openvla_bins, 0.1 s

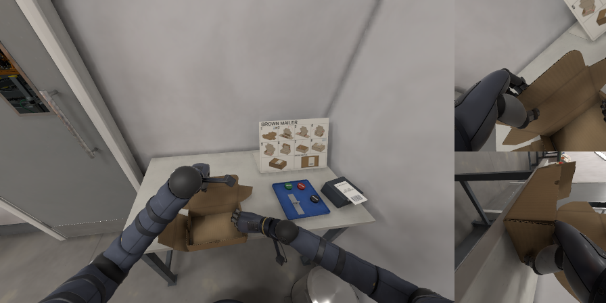R 63 292 665, -14 6 99, -99 6 -15, 5, tips 13 41 123, 21 60 124, 4 62 124, -13 62 122, -27 62 109. L -80 124 562, 0 68 74, 0 74 -68, 21, tips 14 -30 124, 20 -65 125, 5 -65 125, -13 -63 121, -28 -62 109. Base. Camera 1456, 0 -77 -64

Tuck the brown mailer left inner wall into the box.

128 128 128 128 128 128 0 128 128 128 128 128 128 128 128 128 128 128 128 128 128 128 110 128 125 128 128 128 115 128 128 128 128 128 128 128 126 128 128 127 128 128 128 128 128 128 128
